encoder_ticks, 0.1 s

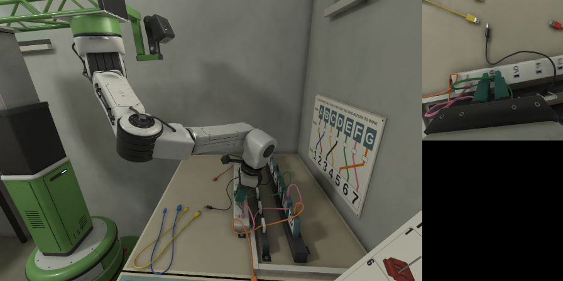R joints 59 67 -103 96 82 -88 40, 774 -96 70, -29 13 -95, 1 99 14, 14. Torso joints 504. Base. Camera 751 -680 514, -10 93 -36, 99 9 -6
2714,2806,878,3139,2983,1044,2500,14,504,0,0,2048

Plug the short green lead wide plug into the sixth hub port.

2685,2807,894,3092,2991,1042,2479,8,504,0,0,2048
